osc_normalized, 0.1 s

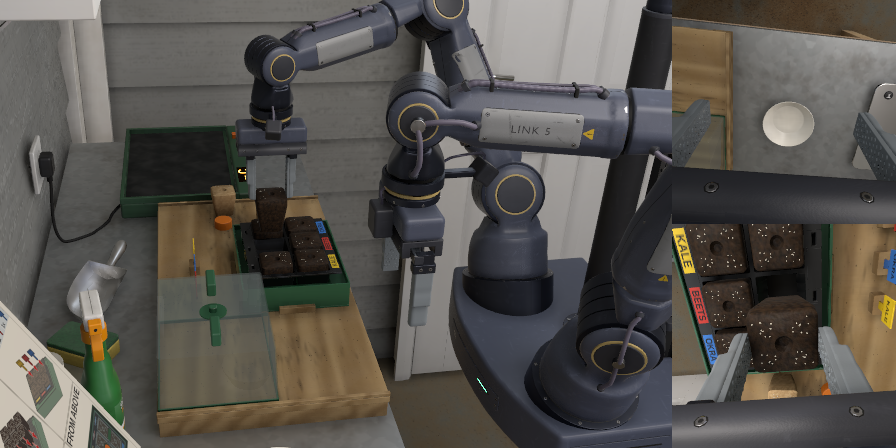R 475 -229 206, 1 0 -100, 100 0 1, 51. L 375 216 289, 0 0 -100, 0 100 0, 110. Camera 640 1012 822, -19 -86 -48, -98 20 4

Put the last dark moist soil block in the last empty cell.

[0.000, 0.002, -0.015, 0.000, 0.000, 0.000, 0.18, 0.003, -0.001, -0.001, 0.000, 0.000, 0.000, -1.00]
